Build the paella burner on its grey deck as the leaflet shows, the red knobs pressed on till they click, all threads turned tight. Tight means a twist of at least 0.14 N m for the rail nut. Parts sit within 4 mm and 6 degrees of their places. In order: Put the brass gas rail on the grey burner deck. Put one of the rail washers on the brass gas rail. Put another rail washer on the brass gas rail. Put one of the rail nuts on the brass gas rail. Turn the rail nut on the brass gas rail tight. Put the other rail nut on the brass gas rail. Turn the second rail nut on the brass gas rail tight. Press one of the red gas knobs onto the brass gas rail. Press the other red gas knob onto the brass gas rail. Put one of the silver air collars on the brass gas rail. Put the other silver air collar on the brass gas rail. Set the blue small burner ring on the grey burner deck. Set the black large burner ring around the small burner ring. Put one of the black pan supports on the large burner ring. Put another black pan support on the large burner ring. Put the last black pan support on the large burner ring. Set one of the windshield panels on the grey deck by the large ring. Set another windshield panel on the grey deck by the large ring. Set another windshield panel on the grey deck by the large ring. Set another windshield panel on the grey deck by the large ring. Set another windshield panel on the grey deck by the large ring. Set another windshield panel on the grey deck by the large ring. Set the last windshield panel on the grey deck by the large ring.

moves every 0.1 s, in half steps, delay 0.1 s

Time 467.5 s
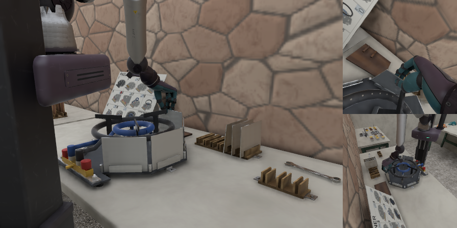C512 R493555527514599502573489568000t515540624i524552625m506553625r490543556l478541551e474428465

R500518498
R500514498
hold
R500502498
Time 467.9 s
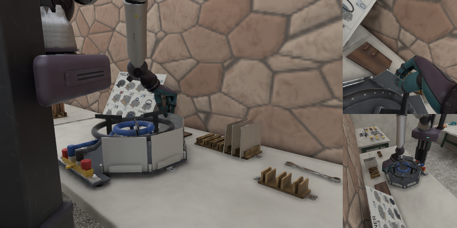C512 R493559527514599502573489568000t515540624i524552625m506553625r490543556l478541551e474431466

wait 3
Rt501507498i499496499m500497499
Rt500499500i500499500m500499500
Rt500498500i500502500m500502500
Rt500496500i500504500m500504500
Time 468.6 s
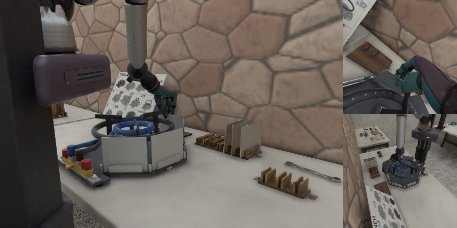C512 R493559527514599502572489568000t515538624i524553625m506554625r490543556l478541551e474431467

Rt500495500i501508500m500508500r500499502l500499501
Rt500495500i500507500r500497503l500499504
Rr500499505l500499503
Rr500499503l501499505
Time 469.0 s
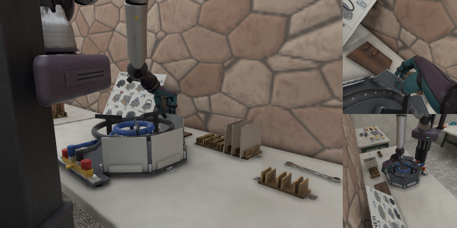C512 R493559527514599502572489568013t515533624i524561625m506561625r490541558l478540554e474431467

R502486498r500500502l501499504
R502466498r500500502l501499504
R506448495500496500500r500500502l500500502
R515434490500490500500r500500502
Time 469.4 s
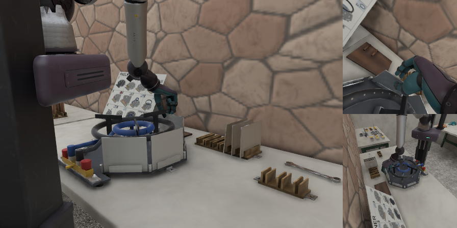C512 R493557527514599502572489568015t515532624i524561625m506562625r490541562l479539558e474430466

R540430480500472502500r500500502l500500501e532442438
R573428468499448506500r500500502e573444404
R602428455499428508500r500500502e615456364
R623430443497414508500e641478331
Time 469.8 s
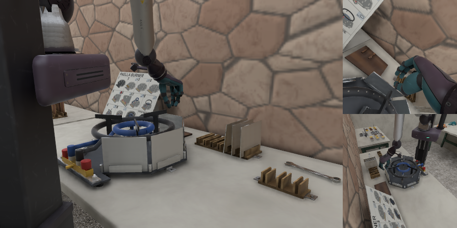C512 R500546524512599504560490579015t515532624i524562625m506562625r490541565l478539560e478421458

R632438436495406507500r500499501
R640448433495400507500
R646466433494398505500
R652486430494398505500e619618367
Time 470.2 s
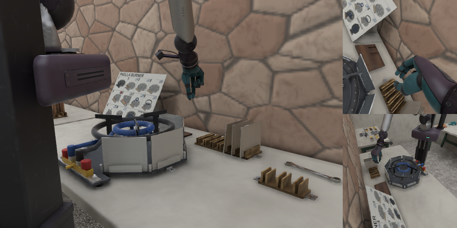C512 R519538516505600505514494599015t515532624i524562625m506562625r490540566l478539560e499420432

R652506430494400503500e594638420
R644524433494402503500e570648473
R630538438494408503500
R611544444494420503500
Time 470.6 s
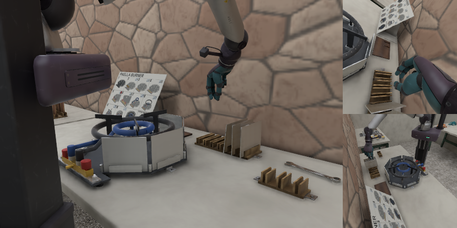C512 R542539507502600503461498592015t515532624i524562625m506562625r490540566l478539560e516439416

R586548455494436503500
R553552468496458502500
R526548481
R507534491498490500500
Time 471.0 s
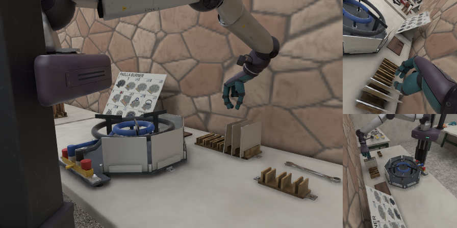C512 R556547500499600501433499574015t515532624i524562625m506562625r490540566l478539560e519461424

hold
hold
hold
hold
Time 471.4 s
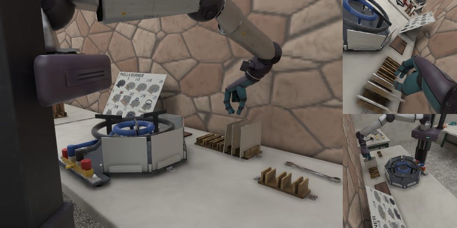C512 R556551500499600500431499572015t515532624i524562625m506562625r490540566l478539560e519466426

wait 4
R496494498
hold
hold
hold
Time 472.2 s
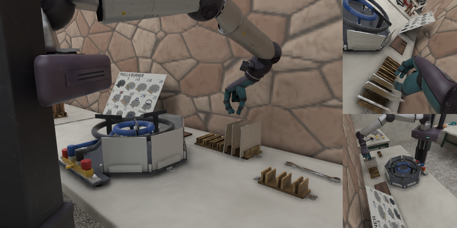C512 R556551500500600500431499572015t515532624i524562625m506562625r490540566l478539560e519466426

R503508492
R509520487
R511538485500502498500
R509548487
R503548492
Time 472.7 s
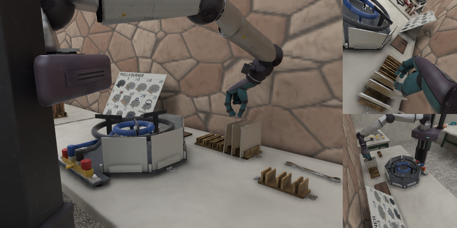C512 R557553498500600500431499572015t515532624i524562625m506562625r490540566l478539560e519469426

R500540496
R498524498
hold
hold
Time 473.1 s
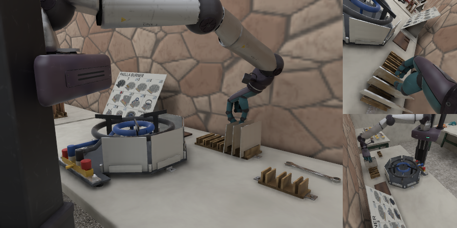C512 R558561498500600500431500573015t515532624i524562625m506562625r490540566l478539560e518474428

hold
hold
Rt500503500i500496500m500495500
hold
Ri499496500m500495500
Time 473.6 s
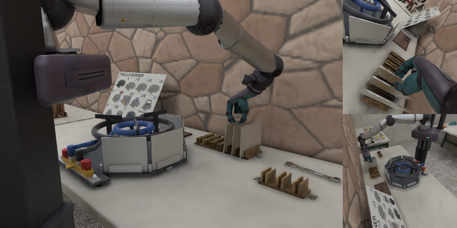C512 R558561498500600500431500573013t515532624i524561625m506561625r490540566l478539560e518474428

Rt500503500i499496500m500495500
Ri500496500m500495500
Rt500503501i500496500m500497500
Rt500503500i500495500m500501499
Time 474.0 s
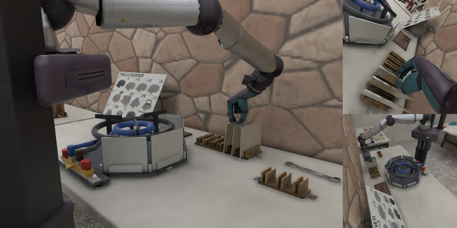C512 R558561498500600500431500573004t515536624i524555625m506555626r490540566l478539560e518474428

Rt500504500
Rt500501499i500499499m500498499
Rt501507498i499496498m500495499r500501499l501500499
Rt501513495i498493497m500492497r500500497l501500497
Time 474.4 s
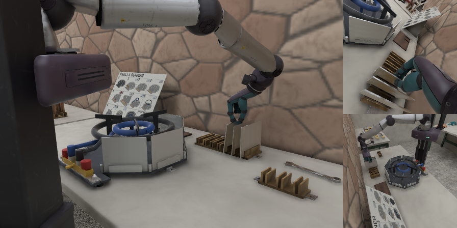C512 R558561498500600500431500573001t515538624i524553626m506555625r490540566l478539560e518474428

Rt502517494i497491497m500492497
R498494496r500500497l501500497
R498480498i498492496m499493496r500500497
R498460498m499492496r500500497l500500498
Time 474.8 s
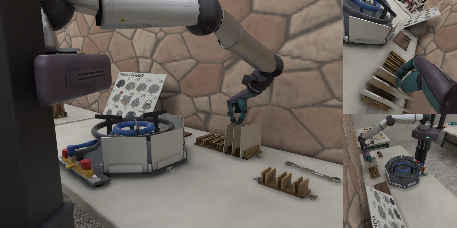C512 R558561498500600500431500573000t515539624i523553626m507553625r490540563l479539557e518474428

R498432498r500500497l500500498
R494410499
R477398506500506500500i498492497r500501497l500501498
R454392519500510502500
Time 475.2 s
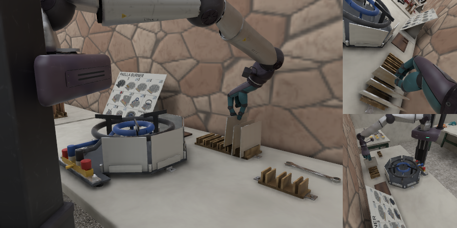C512 R558554498500600500431500573000t515539624i524553625m507553625r490540559l479539554e519468426

R419394534502518502500
R392400545502524502500t501515494r499501499l500501499
R373406551502530502500
R365410554502532502500
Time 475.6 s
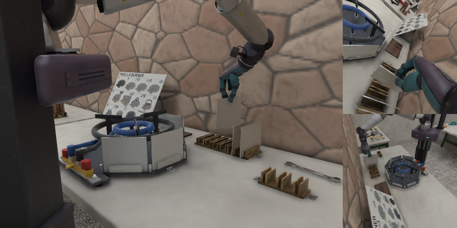C512 R549538502500600501437499578000t515540624i524553625m507553625r490541557l479540552e518450420

R361416557502534502500r500501499l500501499
R357420559504534502500
R356428561504534504500
R354436561504534502500
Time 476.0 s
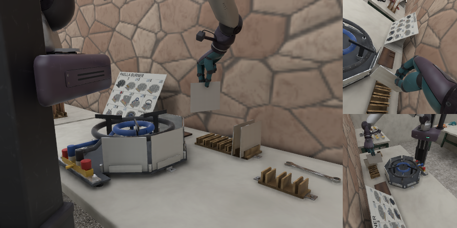C512 R528525512500600502452498588000t515540624i524553625m507553625r490542556l478542551e511430419

R350446562504534502500
R346458562504536502500
R344470564504536502500m498491495r500501500
R346484564504536502500
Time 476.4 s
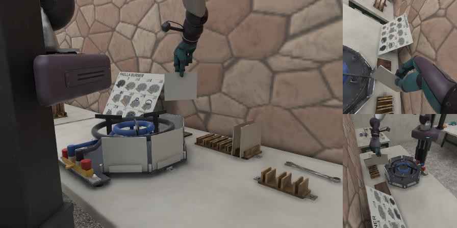C512 R505516522499600504470496595000t515540624i524553625m507553625r490542556l478542551e500416424

R350502564504536500500
R357524559504534500500
R375552551504530500500
R396576543504526500500
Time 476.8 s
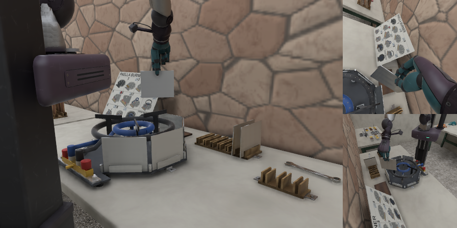C512 R481516533499600505489495599000t515540624i524553625m506552625r490543556l478542551e483407437

R423598530502520500500
R446612522502514500500
R467618511
R483616506
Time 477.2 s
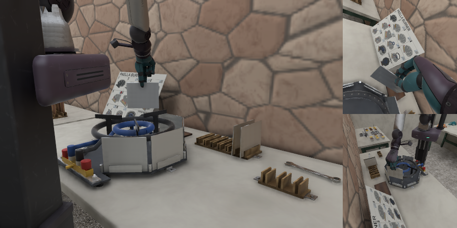C512 R467530539500600507501493600000t515540624i524553625m506552625r490543556l478542551e473412452

R492598501
R496574498
R498544496
hold
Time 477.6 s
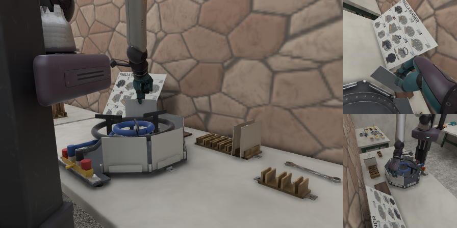C512 R464547540500600507503493600000t515540624i524553625m506552625r490543556l478542551e476424461

hold
hold
hold
hold
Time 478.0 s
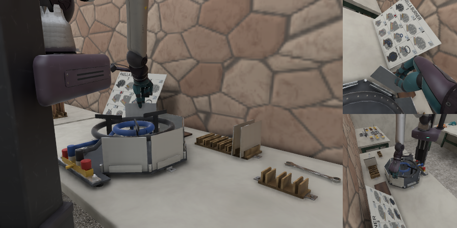C512 R464550540500600507503493600000t515540624i524553625m506552625r490543556l478542551e477426462

hold
R502498498
R504498498
hold
Rt501514495i498492497
